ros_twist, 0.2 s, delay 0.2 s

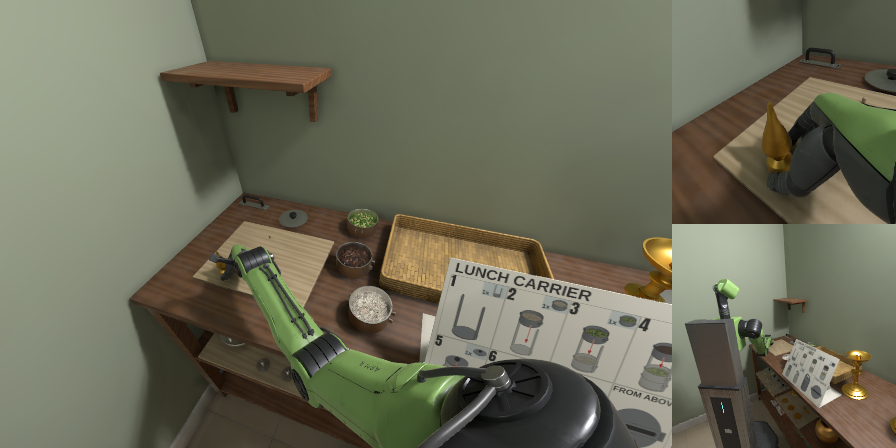R 731 -50 28, 32 53 -79, 86 -51 1, 17, tips 15 24 125, 16 68 126, 6 43 74, -10 41 65. Base. Head -33 40. Camera 121 -47 641, 64 -42 -64, -55 -84 0

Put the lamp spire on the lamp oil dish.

twist: {linear: {x: 0.000, y: 0.001, z: 0.058}, angular: {x: 0.00, y: 0.00, z: 0.00}}
gripper: {position: 0.000}
thumb: {thumb_x: 0.000, thumb_y: 0.000, thumb_z: 0.000}
index: {index_x: 0.000, index_y: -0.010, index_z: -0.002}
middle: {middle_x: -0.001, middle_y: 0.000, middle_z: -0.012}
ring: {ring_x: 0.000, ring_y: 0.000, ring_z: -0.012}
cmd_vel: {linear: {x: 0.000, y: 0.000}, angular: {z: 0.00}}
head: {pan: 0.00, tilt: 0.00}
